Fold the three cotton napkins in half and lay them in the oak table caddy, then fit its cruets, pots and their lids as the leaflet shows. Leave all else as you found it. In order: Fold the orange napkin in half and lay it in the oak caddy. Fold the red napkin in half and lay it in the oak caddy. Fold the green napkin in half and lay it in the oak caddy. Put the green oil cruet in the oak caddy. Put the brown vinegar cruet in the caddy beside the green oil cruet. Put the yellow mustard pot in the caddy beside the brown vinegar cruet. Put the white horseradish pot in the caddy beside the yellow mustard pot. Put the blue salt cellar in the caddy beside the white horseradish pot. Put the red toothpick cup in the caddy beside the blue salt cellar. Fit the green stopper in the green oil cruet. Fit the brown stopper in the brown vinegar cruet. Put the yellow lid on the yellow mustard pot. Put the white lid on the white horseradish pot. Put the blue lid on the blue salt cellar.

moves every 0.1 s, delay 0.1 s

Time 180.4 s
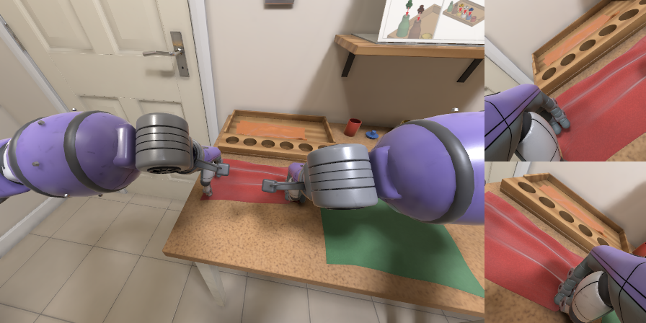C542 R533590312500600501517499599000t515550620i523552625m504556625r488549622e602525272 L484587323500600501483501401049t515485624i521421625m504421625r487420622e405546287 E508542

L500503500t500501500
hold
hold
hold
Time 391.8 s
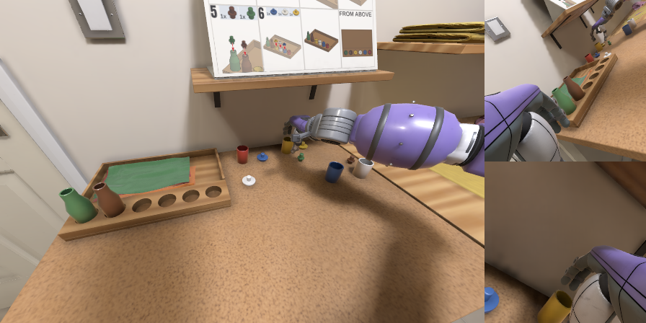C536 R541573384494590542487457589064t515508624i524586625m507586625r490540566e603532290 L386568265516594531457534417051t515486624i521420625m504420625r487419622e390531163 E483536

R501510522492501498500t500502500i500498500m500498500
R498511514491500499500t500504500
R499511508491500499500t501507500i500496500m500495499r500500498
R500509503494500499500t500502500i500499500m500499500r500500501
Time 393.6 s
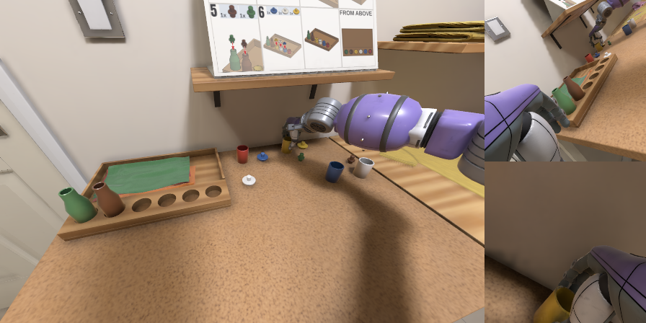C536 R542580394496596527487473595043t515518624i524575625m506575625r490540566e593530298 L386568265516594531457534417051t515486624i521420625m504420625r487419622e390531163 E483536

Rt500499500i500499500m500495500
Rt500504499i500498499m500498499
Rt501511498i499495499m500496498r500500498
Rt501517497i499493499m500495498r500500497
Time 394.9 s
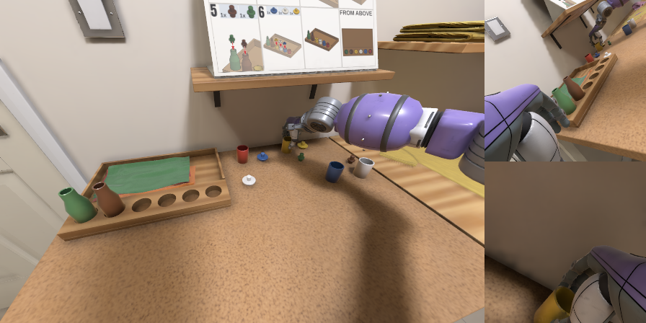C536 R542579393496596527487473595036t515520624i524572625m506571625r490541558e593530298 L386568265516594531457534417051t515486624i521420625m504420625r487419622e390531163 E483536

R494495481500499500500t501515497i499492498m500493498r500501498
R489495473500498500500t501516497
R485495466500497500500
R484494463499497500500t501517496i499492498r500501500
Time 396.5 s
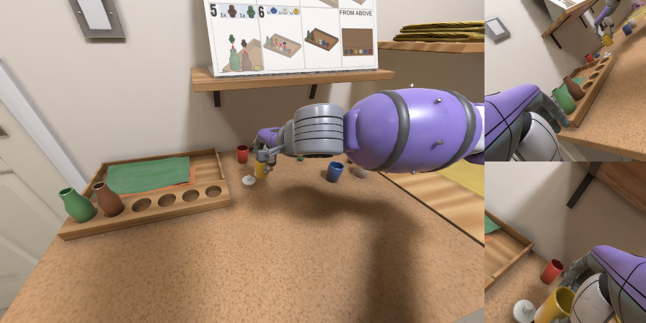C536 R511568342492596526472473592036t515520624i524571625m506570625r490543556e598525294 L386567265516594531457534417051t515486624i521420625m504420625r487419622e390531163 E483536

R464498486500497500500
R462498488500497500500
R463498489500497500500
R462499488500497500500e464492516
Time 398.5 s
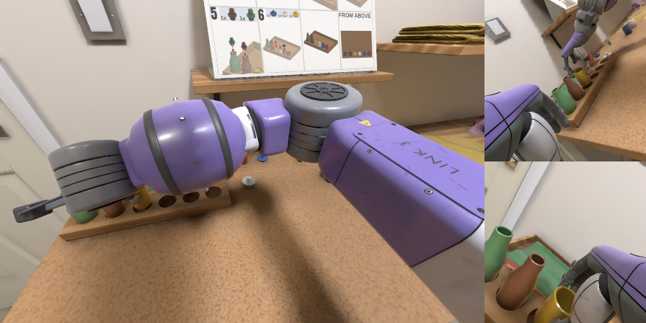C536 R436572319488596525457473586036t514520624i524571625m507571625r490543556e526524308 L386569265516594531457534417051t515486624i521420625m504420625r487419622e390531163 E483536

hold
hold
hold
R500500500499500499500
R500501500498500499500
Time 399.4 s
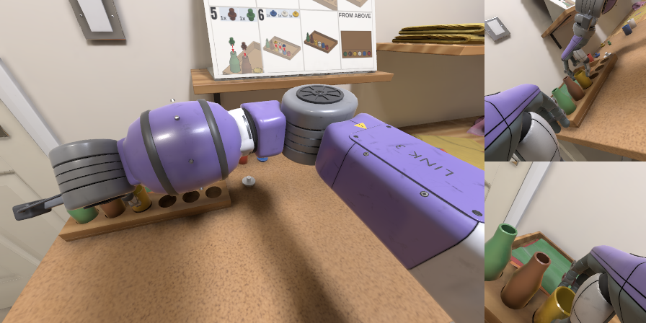C536 R436574319489597521456477587036t515520624i524571625m506571625r490543556e525525308 L386569265516594531457534417051t515486624i521420625m504420625r487419622e390531163 E483536

R500509500
R500509500
R500507500
R500506500
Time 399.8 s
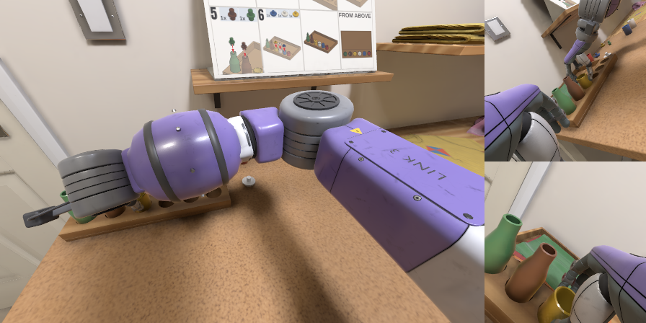C536 R436578319490597521456477587036t515520624i524571625m506571625r490543556e524527308 L386569265516594531457534417051t515486624i521420625m504420625r487419622e390531163 E483536

R500504500
R500503500
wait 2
Rt501513498i499493499m500495499
Rt500504500i500498500m500498500
Rt500499500i500501500m500501500
Rt500499500i500501500m500501500
Rt500498500i500502500m500502500
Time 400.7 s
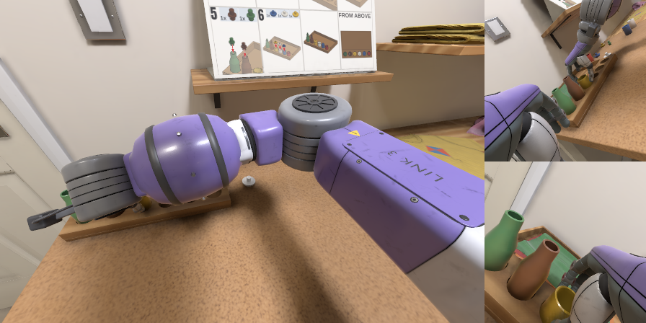C536 R436579319489597521457476587038t515520624i524573625m506572625r490543556e524528308 L386569265516594531457534417051t515486624i521420625m504420625r487419622e390531163 E483536

Rt500498500i500502500m500502500
Rt500494500i500506500m500506500r500499502
Rt500492500i500509500m500510500r500499505
Rr500497506
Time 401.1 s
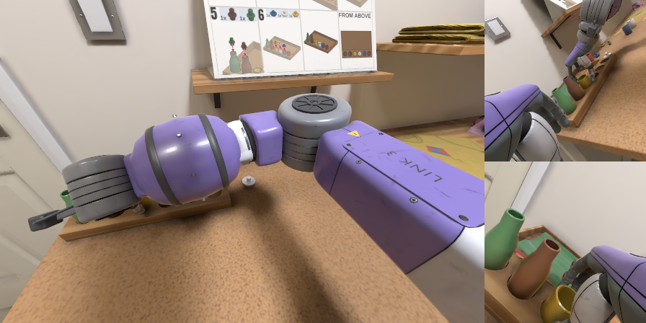C536 R436579319490597521457477587044t515517624i524576625m506575625r490543556e524529308 L386569265516594531457534417051t515486624i521420625m504420625r487419622e390531163 E483536

Rr500498506
Rr500499505
Rm501500500
Rr500500502
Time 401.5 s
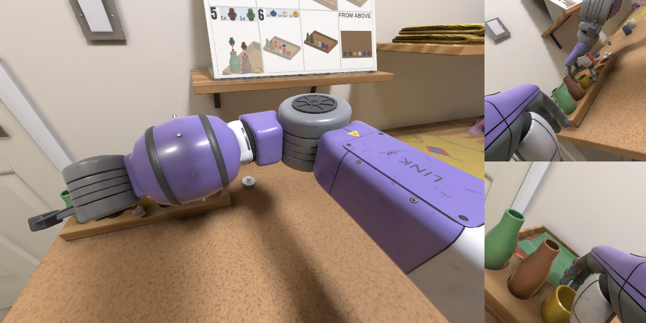C536 R436579319490597521456477587058t515510624i524583625m506583625r490540564e524529308 L386569265516594531457534417051t515486624i521420625m504420625r487419622e390531163 E483536

hold
Rr500500501
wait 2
R500498500t500499500i500501500m500501500
R501496501499500499500t500498500i500503500m500503500
R503493502t500497500i500503500m500504500
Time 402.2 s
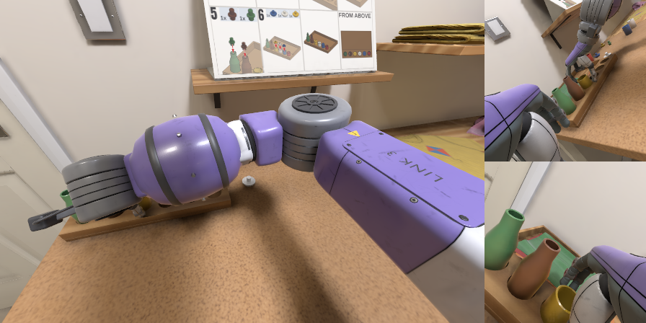C536 R436579319490597521457477587059t515510624i524583625m507583625r490540566e524528308 L386569265516594531457534417051t515486624i521420625m504420625r487419622e390531163 E483536

R506490502m500502500
R510486503499500500500t501497500i500503500m500503500
R515484505498500499500
R523483507498501499500
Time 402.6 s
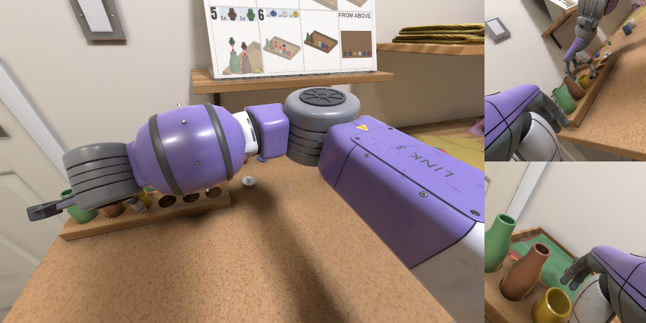C536 R438575320490598520456478587065t515507624i524586625m507587625r490540566e527526309 L386569265516594531457534417051t515486624i521420625m504420625r487419622e390531163 E483536

R530485509498502499500t500499500
R537486510498503499500
R540489509498504499500
R541493509498504499500
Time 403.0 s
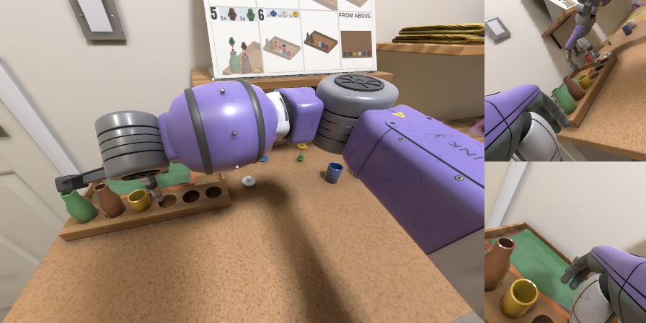C536 R450568323492598517458481589068t515505624i524588625m507588625r490540566e539522311 L386569265516594531457534417051t515486624i521420625m504420625r487419622e390531163 E483536

R539497508498503499500
R539498508497504499500
R538498507497504499500
R539499507498504499500
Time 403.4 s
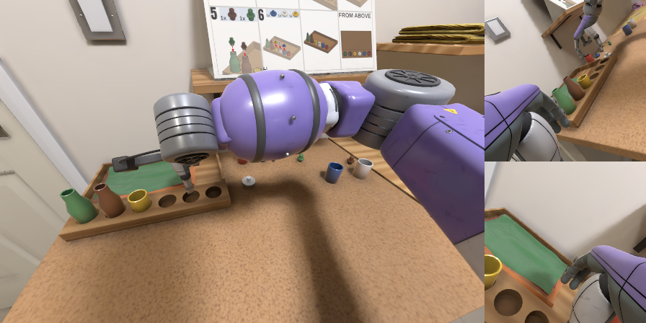C536 R467566327494599515463484592068t515505624i524588625m507588625r490540566e555521311 L386569265516594531457535417051t515486624i521420625m504420625r487419622e390531163 E483536

R539499506498504499500
R540499506498505499500
R539499506498505499500
R540499506498505499500
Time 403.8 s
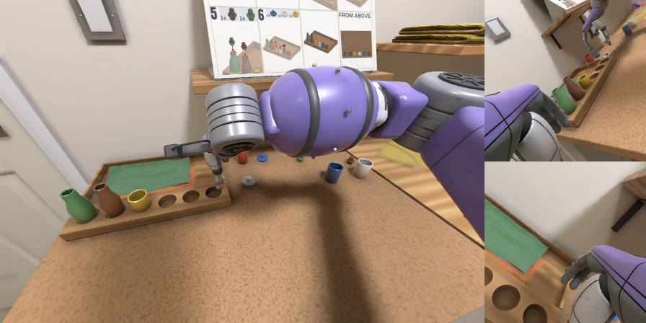C536 R484566330495599512469487594068t515505624i524588625m507588625r490540566e570522308 L386569265516594531457535417051t515486624i521420625m504420625r487419622e390531163 E483536

R540499506498504499500
R540499506498505499500
R539500507498505499500e533499482
R538500508499505499500
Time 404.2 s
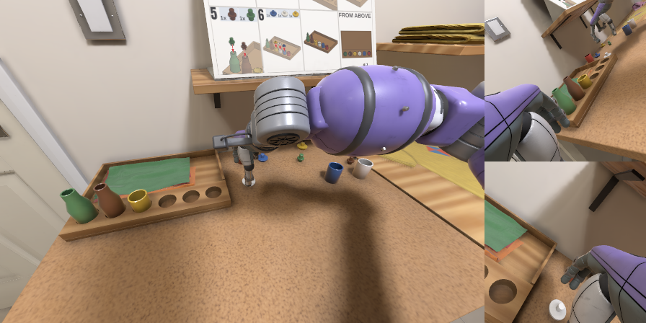C536 R502565333497599510475490596068t515505624i524588625m507588625r490540566e586523302 L386569265516594531457535417051t515486624i521420625m504420625r487419622e390531163 E483536

R538500508499504499500
R539500509499505499500
R539500509499505499500
R538500509499505500500
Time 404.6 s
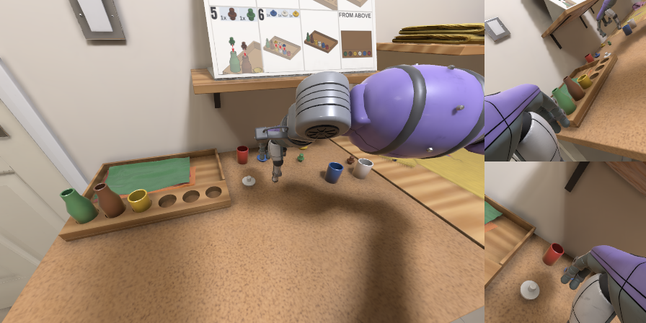C536 R519565336499600508482492598068t515505624i524588625m507588625r490540566e598524294 L386569265516594531457534417051t515486624i521420625m504420625r487419622e390531163 E483536

R539500509499505500500
R540501509499505500500
R539501510500505499500
R539501510500505499500
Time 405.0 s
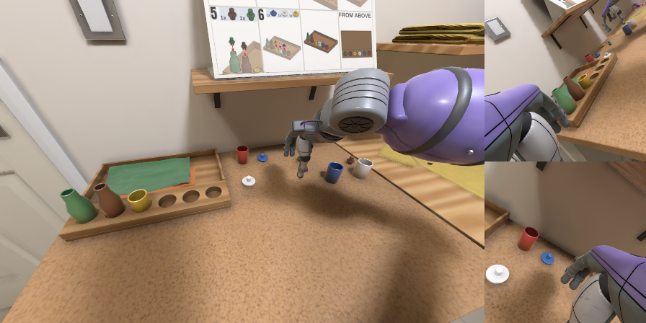C536 R535565340499600507489493599068t515505624i524588625m507588625r490540566e608527284 L386569265516594531457534417051t515486624i521420625m504420625r487419622e390531163 E483536

R539500510500506500500
R539500510499506500500
R538500510499505500500
R538501510500505500500
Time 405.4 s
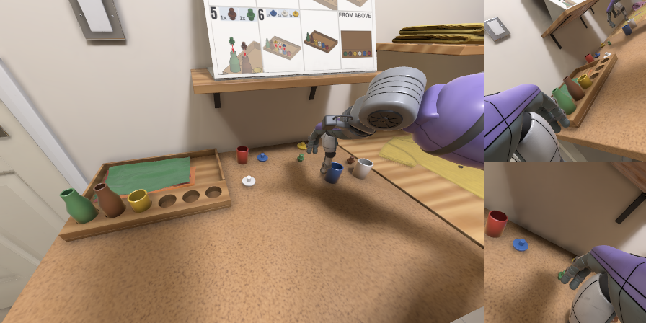C536 R552566345500600506497494600068t515505624i524588625m507588625r490540566e615529275 L386569265516594531457534417051t515486624i521420625m504420625r487419622e390531163 E483536

R539501510500505500500t500501500i499499500
R538501511499505500500m500499500
R538501512499506500500
R540503513500506500500
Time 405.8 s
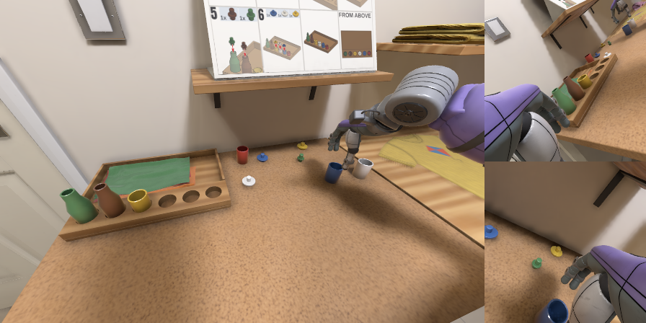C536 R568566349500600505504495600067t515506624i523588625m507588625r490540566e619530268 L386569265516594531457534417051t515486624i521420625m504420625r487419622e390531163 E483536

R541505513500506500500
R541508514499507499500
R538512513499506499500t500502500i500498500m500498500
R529516510500504500500t500504500
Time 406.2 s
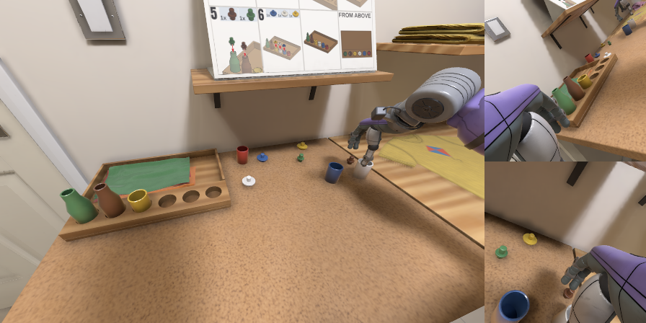C536 R586568355500600504514496599067t515506624i523587625m507588625r490540566e620531265 L386569265516594531457534417051t515486624i521420625m504420625r487419622e390531163 E483536

R519517506500502500500t500502500
R511519504t500502500i500498500m500499500
R506521502t500507500i500496500m500496499r500500498
R502517501t500501500i500499500m500499500r500499500
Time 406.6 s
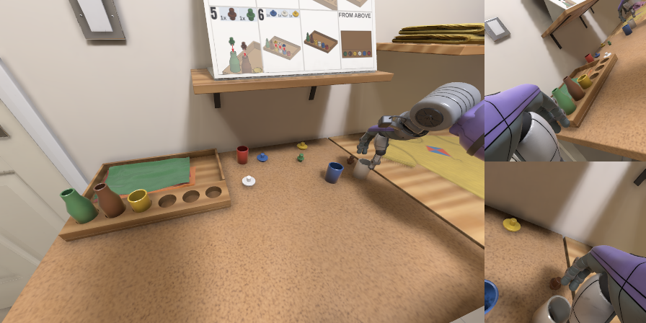C536 R595575359501600503517497598062t515509624i523585625m507586625r490540566e621532264 L386569265516594531457534417051t515486624i521420625m504420625r487419622e390531163 E483536

R500509500t500507500i500497500m500496500r500500499
R500504500t500498500i501500500m500499500r500500501
hold
Rm500501500
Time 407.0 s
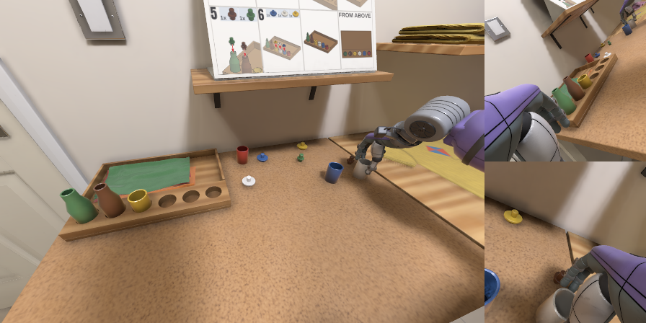C536 R596580359501600503517497598054t516514625i523582625m507582625r490540565e621532264 L386569265516594531457534417051t515486624i521420625m504420625r487419622e390531163 E483536

hold
Rt500502500i500497500m500498500
Rt500505500i499497500
R501500500t500502500
Rt500505500i500495500m500495500
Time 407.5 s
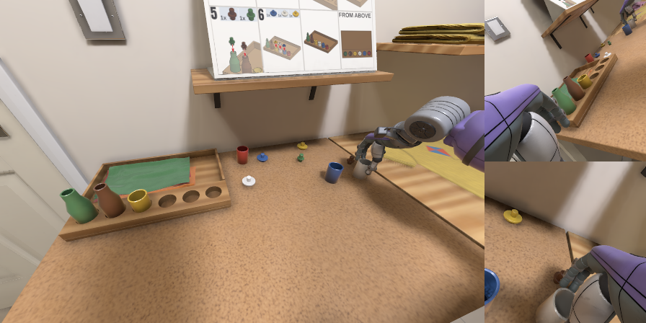C536 R596580359501600503517497598052t515513625i524580625m507581625r490540566e621532264 L386569265516594531457534417051t515486624i521420625m504420625r487419622e390531163 E483536

Ri500495500
Rt500504500i500495500m500495500
Rt499504500i500495500m500495500
Rt499504500i500495500m500495500
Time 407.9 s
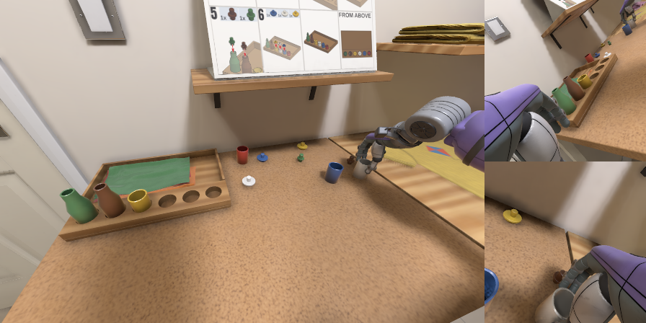C536 R596580359501600503518497598043t516517625i523575625m507576625r490540566e621532264 L386569265516594531457534417051t515486624i521420625m504420625r487419622e390531163 E483536

Rt500504500i500495500m500495500
Rt500500499i500495500m500496500
Rt500501500i500499500m499500500
Rt501508498i500497499m500498499r500500499
Rt501516497i499495498m500496498r500500497
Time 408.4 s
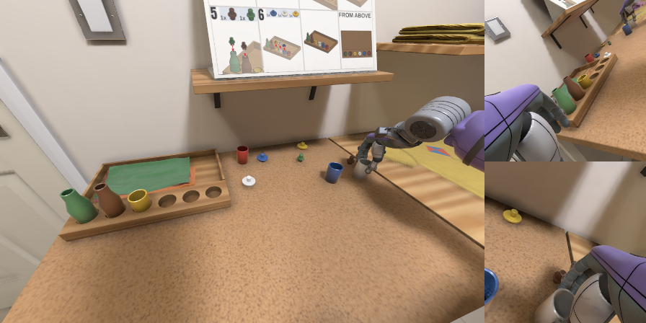C536 R596580359501600503518497598038t515518624i524571626m506571625r490540566e621532264 L386569265516594531457534417051t515486624i521420625m504420625r487419622e390531163 E483536

Rt502520496i499492498m500493498
Rt501517497m500492498r500500497
Ri499491498r500500497
hold
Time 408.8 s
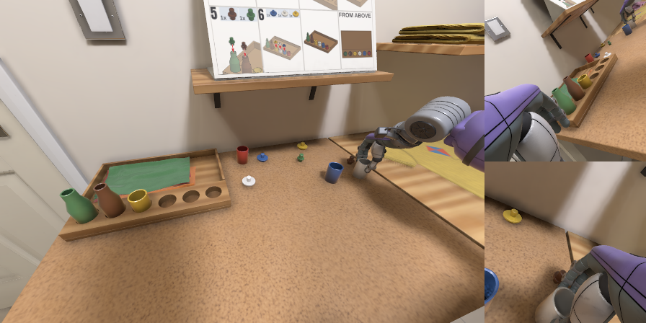C536 R596580359501600503518497598035t515521624i524571625m506571625r490540562e621532264 L386569265516594531457534417051t515486624i521420625m504420625r487419622e390531163 E483536

Rt501513497i499492498m499493498r500500497
Rt501511498i499494499m499495499r500501497
hold
R500496500r500501498
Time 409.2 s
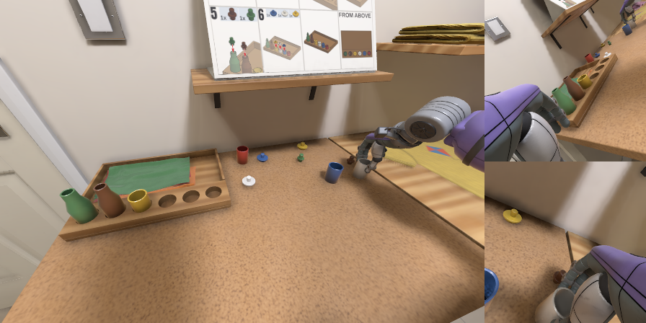C536 R596580359501600503518497598036t515521624i524571625m506571625r490541559e621532264 L386569265516594531457534417051t515486624i521420625m504420625r487419622e390531163 E483536

R499492500r500501498
R499485500
R497478499
R489472496500499500500t500511498r500501499
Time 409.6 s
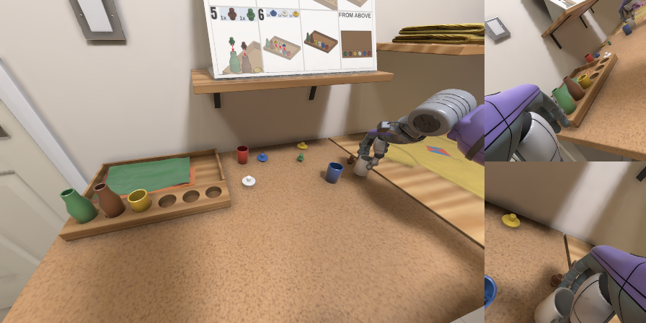C536 R596576359501600503518497598036t515521624i523571625m506571625r490542556e621532264 L386569265516594531457534417051t515486624i521420625m504420625r487419622e390531163 E483536

R481469493500497500500
R473473491500495500500
R467482489499494500500t501512498i500493499m500494498
R463490489499493500500t501511498
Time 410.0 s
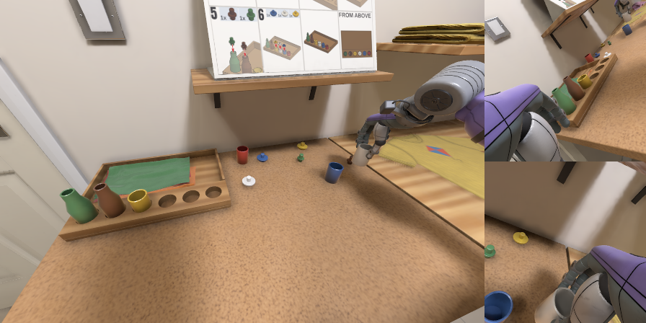C536 R587564356501600504513496599036t515521624i523571625m506571625r490543556e620531265 L386569265516594531457534417051t515486624i521420625m504420625r487419622e390531163 E483536

R463495489500493500500t501512498
R462498489500493500500i499494499m500495498
R459499489500492500500
R460499490500493500500i499493499
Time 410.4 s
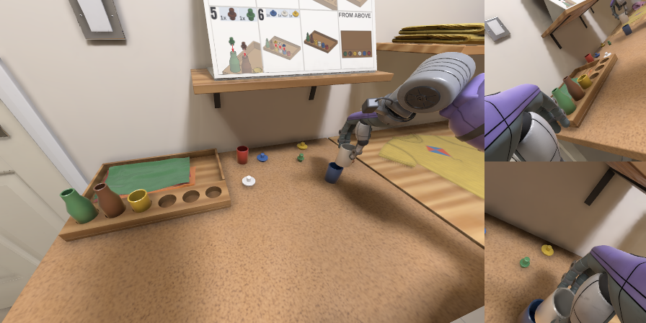C536 R570562351501600504502496600036t515521624i524571625m506571625r490543556e619530268 L386569265516594531457534417051t515486624i521420625m504420625r487419622e390531163 E483536

R460499490499493500500i499494499
R460500490499493500500
R460501490500494500500t500512498e490496518
R460501490500494501500e489494518
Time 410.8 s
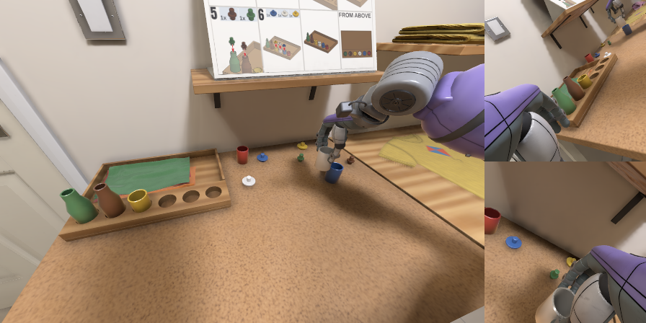C536 R553562346501600503492497600036t515521624i524571626m506571625r490543556e615530275 L386569265516594531457534417051t515486624i521420625m504420625r487419622e390531163 E483536

R460501490500494501500
R461502491500494500500
R462501491500494500500i499493499
R461502491499495501500
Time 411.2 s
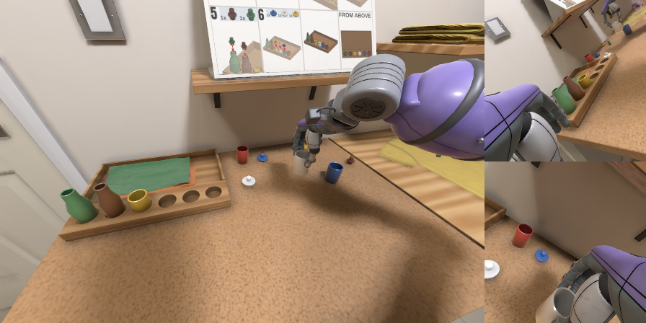C536 R536563342500600504483496599036t514521624i524571626m506571625r490543556e609528283 L386569265516594531457534417051t515486624i521420625m504420625r487419622e390531163 E483536

R461502491499495500500t501512498
R461503491500495500500i500494498
R461502492500495500500
R460502492500495500500e472495522
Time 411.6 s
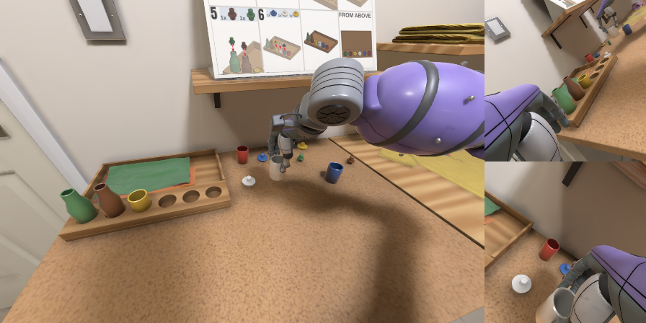C536 R520564338500600503476497597036t514520624i524571625m506571625r490543556e600528292 L386569265516594531457534417051t515486624i521420625m504420625r487419622e390531163 E483536

R460503491500496500500
R461502491501496501500
R460503492500496501500i499494499
R460502492500497500500
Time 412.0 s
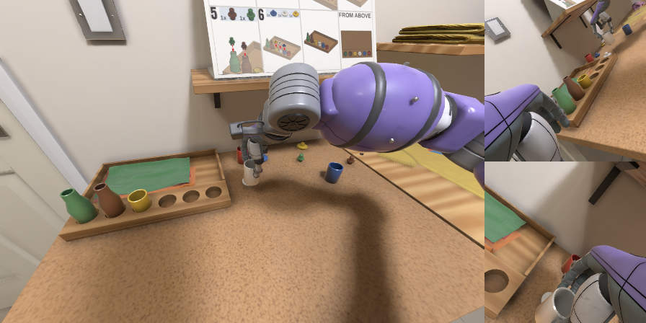C536 R503565334499600503470497595036t514520624i524571625m506571625r490543556e588527301 L386569265515594531457534417051t515486624i521420625m504420625r487419622e390531163 E483536

R461502492500497500500t502512498
R460502492
R460502493500498500500
R460502493500497500500e462497510
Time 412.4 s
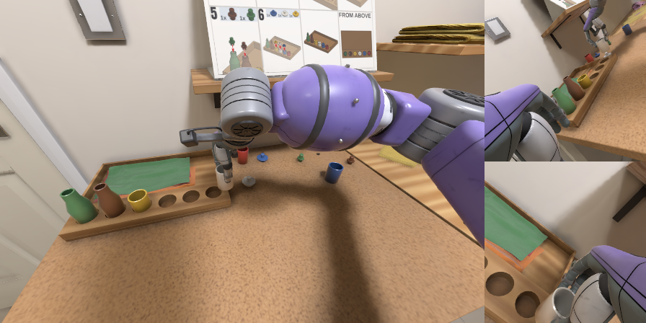C536 R486566330499600503466497594036t515520624i524571625m506571625r490543556e572527308 L386569265515594531457534417051t515486624i521420625m504420625r487419622e390531163 E483536

R460503493e462495507
R460503493501498501500e461497505
R460503493501498501500t500513498i499493499e463501504
R461506493500497500500t500514497i499492498m500494498e462503502
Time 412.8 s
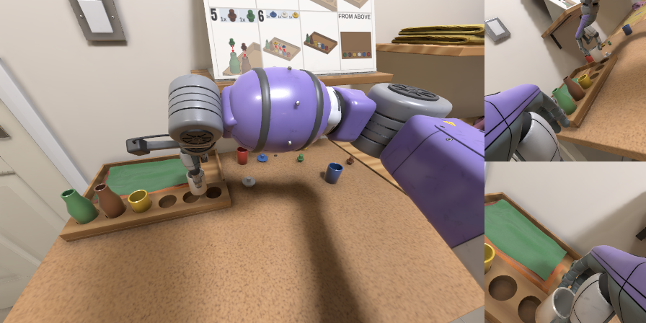C536 R470571329499600503464497593036t515520624i524571625m506571625r490543556e557529313 L387573268516594530456534417051t515486624i521420625m504420625r487419622e390535166 E483536

R464505494
R469507494500498501500t501511498i499494499m500495499
R475509495t501513498i499494499
R483506497i499493499
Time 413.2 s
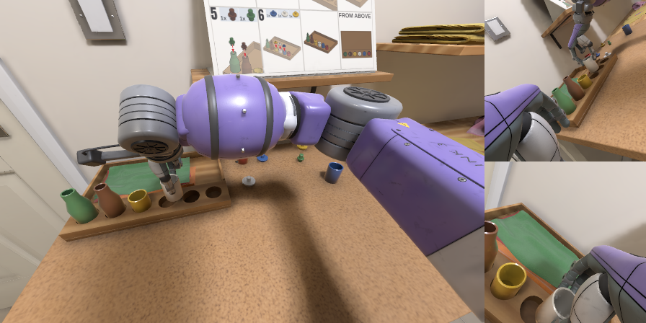C536 R454570324499600503460497592036t514520624i523571625m506571625r490543556e541526312 L386569265516594531457534417051t515486624i521420625m504420625r487419622e390531163 E483536

R490504498
R496502499500499500500m500494498
hold
hold
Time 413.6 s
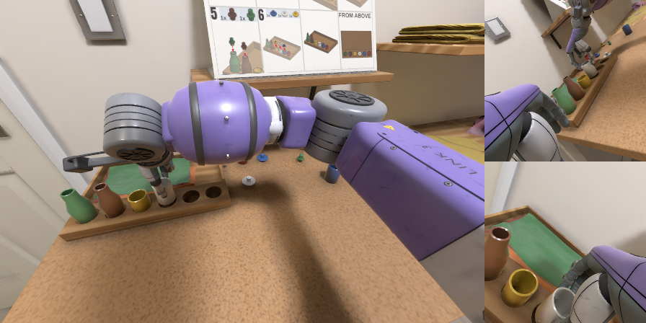C536 R450572324499600503460497591035t515521624i523571625m506571625r490543556e536527311 L386569265516594531457534417051t515486624i521420625m504420625r487419622e390531163 E483536

R500500499501500501500
R499501499
R500503499501500501500
R500504499
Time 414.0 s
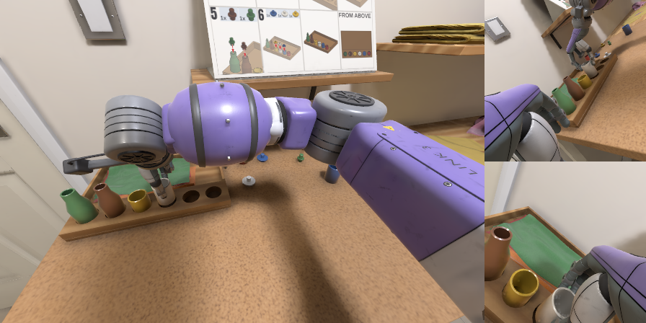C536 R450572323498600504460496591035t514520624i523571625m506571625r490543556e536528311 L386569265516594531457534417051t515486624i521420625m504420625r487419622e390531163 E483536

R500506500
R500508500
R500509500
R500509500
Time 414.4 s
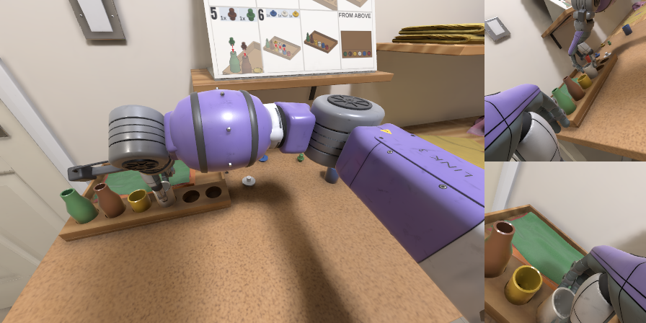C536 R450575323498600504460495591035t514520624i523571625m506571625r490543556e536529311 L386569265516594531457534417051t515486624i521420625m504420625r487419622e390531163 E483536

R500508500
R500506500
R500504500
R500502500
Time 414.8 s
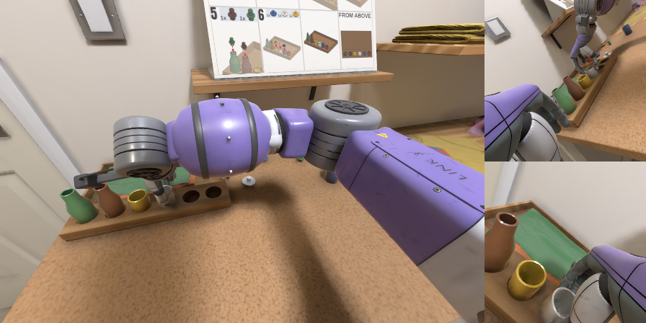C536 R450578323498600504460495591035t514521624i523571625m506571625r490543556e536531311 L386569265516594531457534417051t515486624i521420625m504420625r487419622e390531163 E483536

hold
Rt502515497i499492498
Rt502517496i499491498m500493498
hold
R500502500t501513498i500493499m500495499
Rt500504500i500498500m500498500
Rt500499500i500501500m500501500
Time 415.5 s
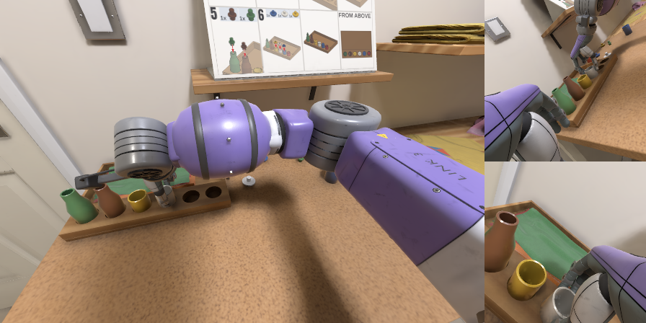C536 R450578323498600504460495591036t514521624i524571626m506571625r490543556e536531311 L386569265516594531457534417051t515486624i521420625m504420625r487419622e390531163 E483536

Rt500498500m500501500
Rt500498500i500502500m500502500
Rt500498500i500502500m500502500
Rt500495500i500506500m500506500r500499502
Rt501492500i500510500m500510500r500499505
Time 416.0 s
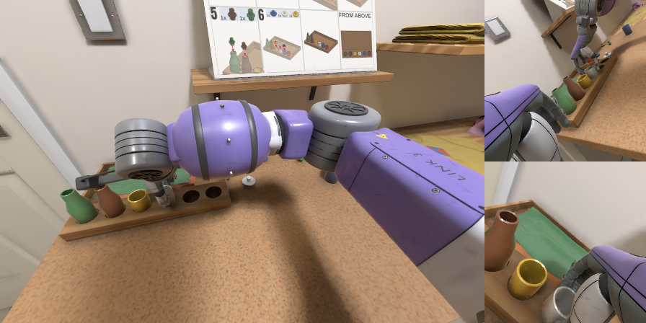C536 R450579323498600504460495591040t514518625i524574626m506573625r490543556e536531311 L386569265516594531457534417051t515486624i521420625m504420625r487419622e390531163 E483536

Rr500497506
Rr500498506
Rr500499505
Rr500500504
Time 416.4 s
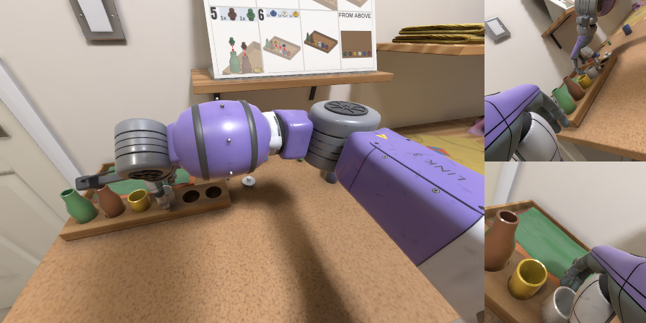C536 R450579323498600504460495591057t515511625i524583626m506583625r490540562e536531311 L386569265516594531457534417051t515486624i521420625m504420625r487419622e390531163 E483536

hold
hold
R500498500t500499500i500501500m500501500
R500496500t500497500i500503500m500503500
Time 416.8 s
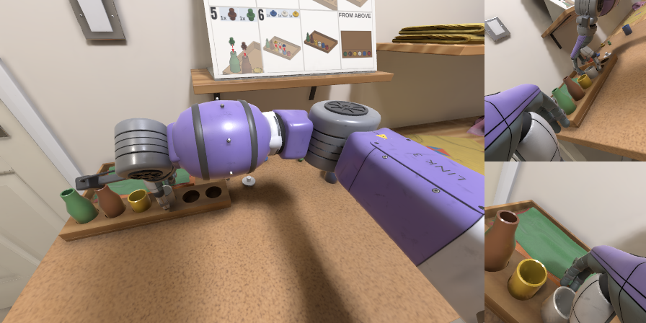C536 R450579323498600504460495591058t515510624i524583626m506583625r490540566e536531311 L386569265516594531457534417051t515486624i521420625m504420625r487419622e390531163 E483536

R502492500501500500500i500503500m500504500
R504489501
R509486502t500497500i500503500m500503500
R514485503500501500500
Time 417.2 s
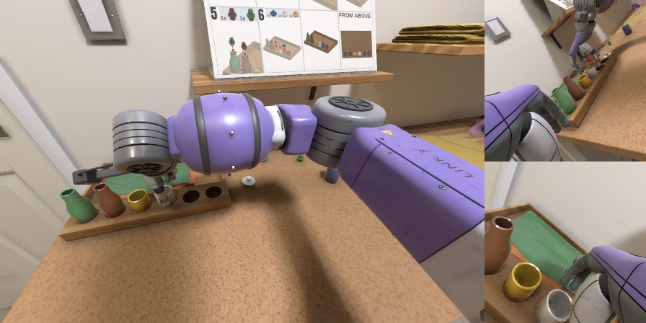C536 R451575324498600505460494591064t515507625i524586626m506587625r490540566e537530311 L386569265516594531457534417051t515486624i521420625m504420625r487419622e390531163 E483536

R524486505
R532488505500502500500
R539491506500504500500
R543493506500504500500
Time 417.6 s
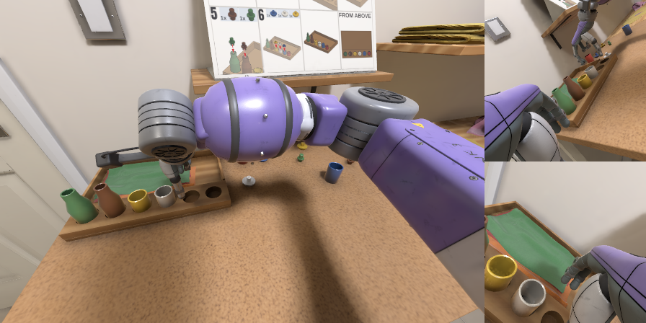C536 R462569326497600505462494592068t515505625i524588626m506588625r490540566e546527312 L386569265516594531457534417051t515486624i521420625m504420625r487419622e390531163 E483536

R543496506500504499500
R541498506499504499500
R539499506499504500500
R539499506500504500500
